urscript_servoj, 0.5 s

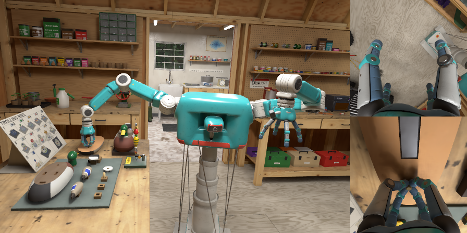R joints 50 121 -105 83 -44 49 71, 149 -751 47, 2 1 -100, 51 86 2, 4, tips 0 -9 121, 9 0 121, 0 9 120, -8 0 121. L joints 99 57 -66 81 -76 106 -42, 508 252 300, 1 0 -100, 0 -100 0, 126, tips 0 73 123, 73 0 123, 0 -73 123, -73 0 123. Torso joints 412. Base. Camera 1407 -49 569, -97 -13 -23, -14 99 4
servoj([0.8752, 2.1099, -1.8334, 1.4443, -0.7738, 0.8511, 1.2464]) # right
rq_move(246) # right
set_thumb([0.000, -0.009, 0.121]) # right
set_index([0.009, 0.000, 0.121]) # right
set_middle([0.000, 0.009, 0.120]) # right
set_ring([-0.008, 0.000, 0.121]) # right
servoj([1.7301, 1.0003, -1.1588, 1.4110, -1.3246, 1.8541, -0.7362]) # left
rq_move(0) # left
set_thumb([0.000, 0.073, 0.123]) # left
set_index([0.073, 0.000, 0.123]) # left
set_middle([0.000, -0.073, 0.123]) # left
set_ring([-0.073, 0.000, 0.123]) # left
set_torso([0.412])
set_base([0.000, 0.000, 0.0000])

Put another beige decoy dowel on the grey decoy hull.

servoj([0.8689, 2.1137, -1.8237, 1.4495, -0.7801, 0.8630, 1.2493]) # right
rq_move(255) # right
set_thumb([0.000, -0.010, 0.121]) # right
set_index([0.008, 0.000, 0.121]) # right
set_middle([0.000, 0.008, 0.120]) # right
set_ring([-0.007, 0.000, 0.121]) # right
servoj([1.7328, 0.9991, -1.1586, 1.4090, -1.3240, 1.8564, -0.7357]) # left
set_base([0.000, 0.000, 0.0001])
